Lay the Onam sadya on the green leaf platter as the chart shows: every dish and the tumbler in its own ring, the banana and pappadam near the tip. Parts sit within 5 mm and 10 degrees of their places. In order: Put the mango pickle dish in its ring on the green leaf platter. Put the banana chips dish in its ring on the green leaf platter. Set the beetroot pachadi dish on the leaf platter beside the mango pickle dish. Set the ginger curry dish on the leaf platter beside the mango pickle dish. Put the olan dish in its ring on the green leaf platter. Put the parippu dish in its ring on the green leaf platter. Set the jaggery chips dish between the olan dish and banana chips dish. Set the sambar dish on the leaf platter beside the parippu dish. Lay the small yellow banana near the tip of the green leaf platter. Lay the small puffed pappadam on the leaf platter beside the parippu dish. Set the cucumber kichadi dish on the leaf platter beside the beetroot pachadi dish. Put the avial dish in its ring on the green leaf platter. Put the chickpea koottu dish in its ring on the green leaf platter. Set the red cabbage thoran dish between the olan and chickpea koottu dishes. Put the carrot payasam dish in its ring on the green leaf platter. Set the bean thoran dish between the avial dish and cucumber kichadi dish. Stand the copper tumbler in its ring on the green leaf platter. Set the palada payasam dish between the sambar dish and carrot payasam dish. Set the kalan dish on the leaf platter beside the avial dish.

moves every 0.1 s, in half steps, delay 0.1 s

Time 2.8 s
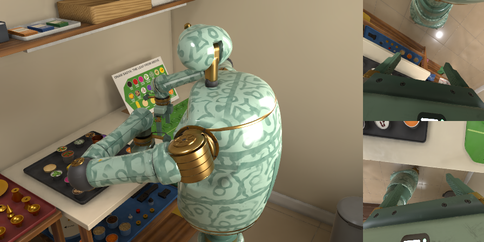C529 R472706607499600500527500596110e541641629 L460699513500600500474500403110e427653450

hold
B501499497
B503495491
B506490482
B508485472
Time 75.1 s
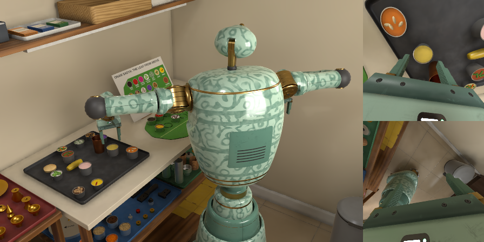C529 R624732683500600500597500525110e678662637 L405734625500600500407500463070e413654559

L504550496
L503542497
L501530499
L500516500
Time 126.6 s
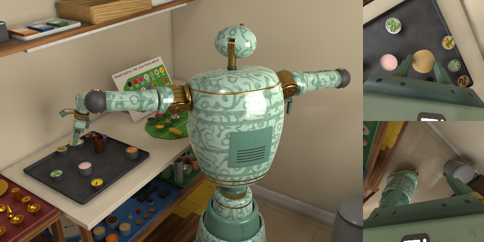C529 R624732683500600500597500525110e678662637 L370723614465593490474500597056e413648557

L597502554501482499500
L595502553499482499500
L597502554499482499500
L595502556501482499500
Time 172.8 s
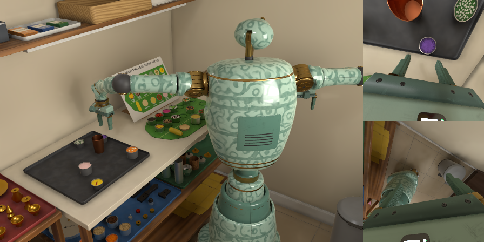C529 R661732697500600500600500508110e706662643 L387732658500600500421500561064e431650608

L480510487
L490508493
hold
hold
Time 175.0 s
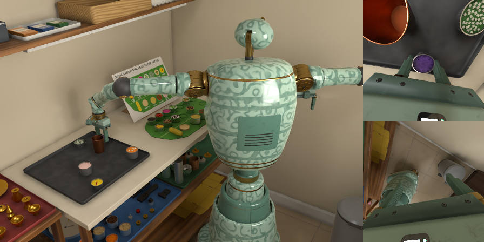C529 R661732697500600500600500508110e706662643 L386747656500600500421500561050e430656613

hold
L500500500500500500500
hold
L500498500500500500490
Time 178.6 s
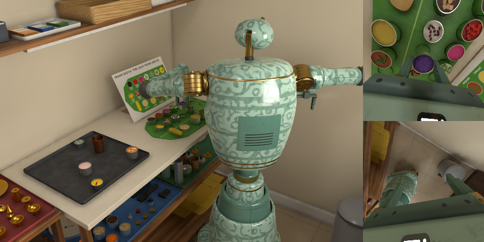C529 R661732698500600500600500508110e706662643 L493734723499600500412500547049e451682664

hold
hold
hold
L500512500
L503528500
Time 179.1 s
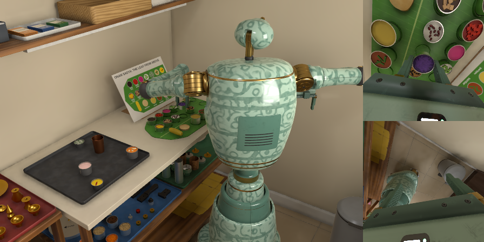C529 R661732697500600500600500508110e706662643 L493736723500600500412500547049e451683664

L504544498
L501550499
L501544499
L501528499
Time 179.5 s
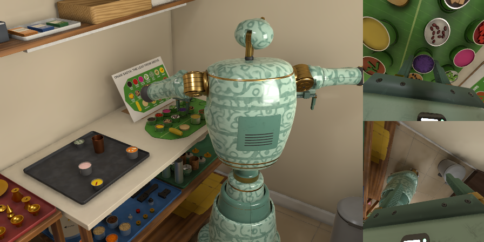C529 R661732698500600500600500508110e706662643 L493746723500600500412500547049e453688663

L501514499
L499506499500498500514
hold
L500500500500500500500
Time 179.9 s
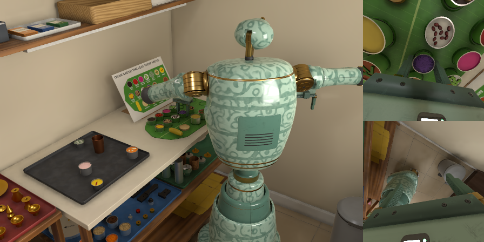C529 R661732698500600500600500508110e706662643 L493748723499600500412500547063e453689663

hold
hold
hold
L499486499
L499470499
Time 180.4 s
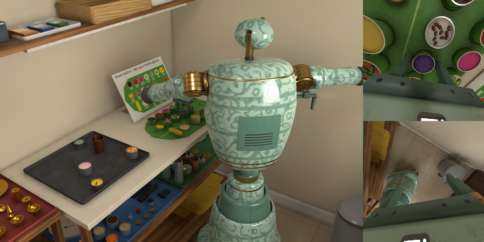C529 R661732698500600500600500508110e706662643 L493747723499600500412500547063e453688663

L497452494
L492440488
L483444471
L471456454499500499507
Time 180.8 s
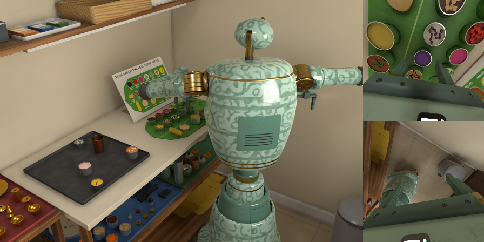C529 R661732698500600500600500508110e706662643 L490734718500600500412500547063e449682661

L459474435
L450490418
L446498409
L444500407
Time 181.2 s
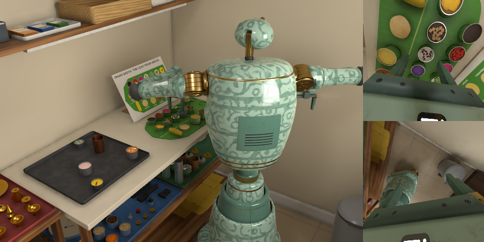C529 R661732697500600500600500508110e706662643 L481732703500600500412500547070e438676645

L443500406
L443500406
L443498406
L444498404
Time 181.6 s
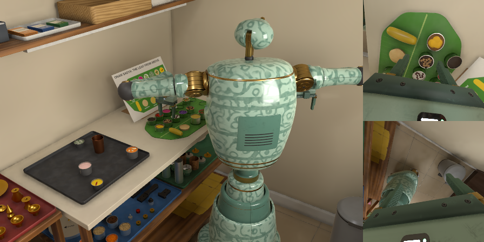C529 R661732698500600500600500508110e706662643 L468732682500600500412499547070e431663623

L444500404499500499500
L443500406
L443498406
L443498406e531424417
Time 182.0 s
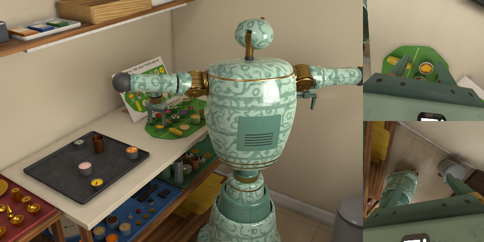C529 R661732698500600500600500508110e706662643 L456732662500600500412500547070e433643602

L443498406e538438421
L443498406e541446426
L446498409e543454433
L446500409e543464439
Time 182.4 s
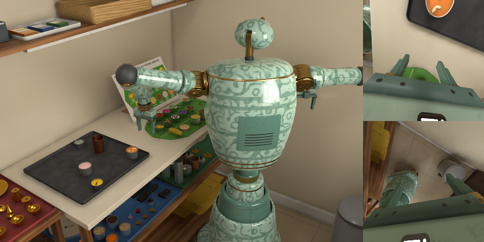C529 R661732697500600500600500508110e706662643 L442732638500600500412500547070e442631585

L447500413e542474446
L452498423e537482455
L461498436e528490466
L467498447e522494474
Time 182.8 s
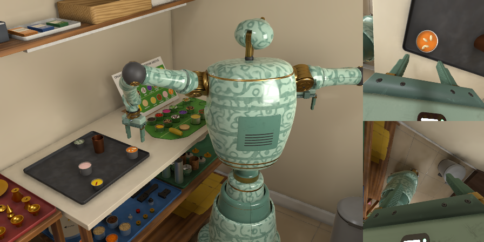C529 R661732697500600500600500508110e706662643 L433732624500600501412500547070e450627575

L476500461
L486500474
L492500488
hold
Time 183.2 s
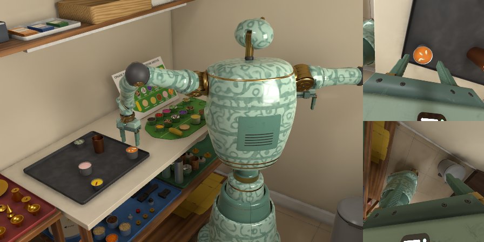C529 R661732697500600500600500508110e706662643 L429732618500600500412500547070e453626572

hold
hold
hold
L503512500
L504530501
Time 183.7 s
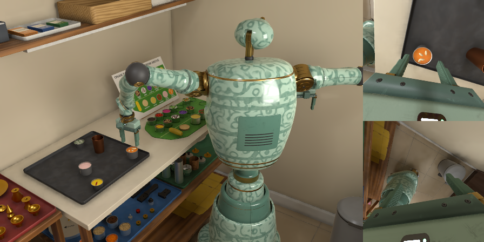C529 R661732697500600500600500508110e706662643 L430734618500600500412500547070e452627572

L503546503
L501554501e475534515
L503546500e479530514
L501528499500500500500e486520509
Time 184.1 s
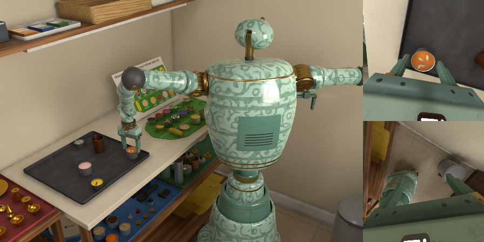C529 R660732697500600500600500508110e706662643 L430744618500600500412500547070e447633576

L500514500
L500508500
hold
hold
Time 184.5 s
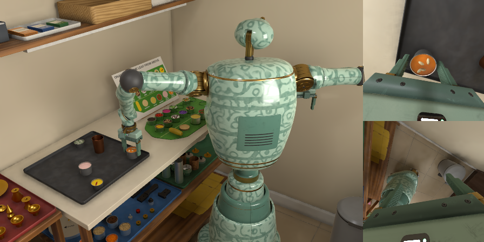C529 R661732698500600500600500508110e706662643 L430746618500600500412500547070e446634576

L500498500500500500481
hold
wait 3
L501500499500500500492
hold
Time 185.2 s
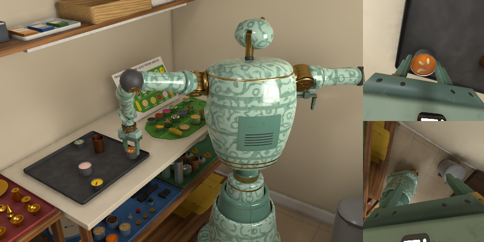C529 R661732697500600500600500508110e706662643 L430746618500600500412500547056e446634576

hold
hold
L500486500500500500490
L500470500
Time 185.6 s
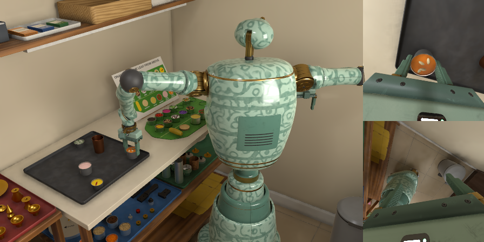C529 R661732697500600500600500508110e706662643 L430744618500600500412500547056e446633576

L502452504
L503438508
L511438521e521470492
L520448537e510480504
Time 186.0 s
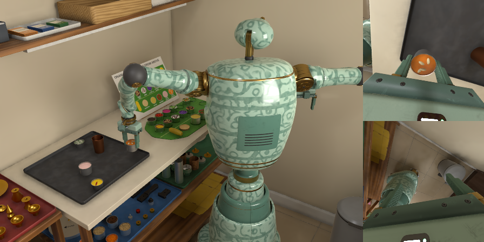C529 R661732697500600500600500508110e706662643 L432731622500600500412500547056e451626574

L531468561e488492524
L538486579e469504542
L544494588e460516555
L549498592e456526560
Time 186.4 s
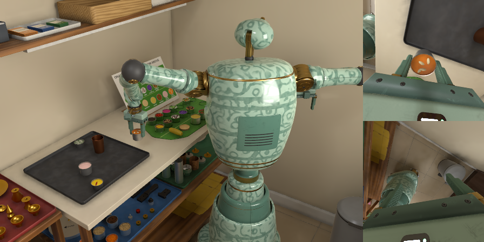C529 R661732697500600500600500508110e706662643 L441728639500600499412500547056e445626582

L551500592e454536564
L553500590e457544570
L556500593e459556571
L559500590
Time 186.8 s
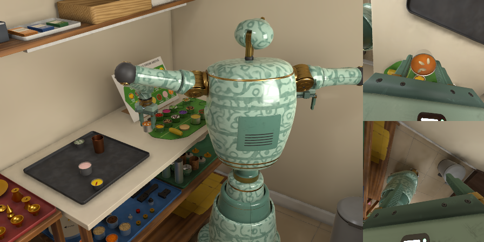C529 R661732697500600500600500508110e706662643 L451728657500600500412500547056e436637598

L558498587
L561498587
L565500585
L567500587
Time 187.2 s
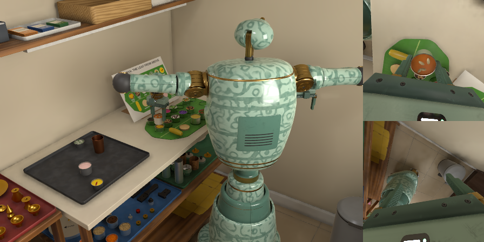C529 R661732697500600500600500508110e706662643 L465728677500600499412501547056e430656616

L567500584
L569498581501500501500e526584604
L572498578e536566602
L575498578
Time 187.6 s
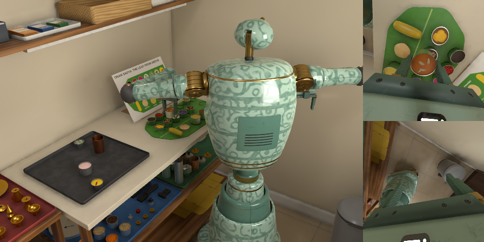C529 R661732698500600500600500508110e706662643 L480728695500600499412501547056e436676638

L576500576
L576498574
L579498571
L580500569
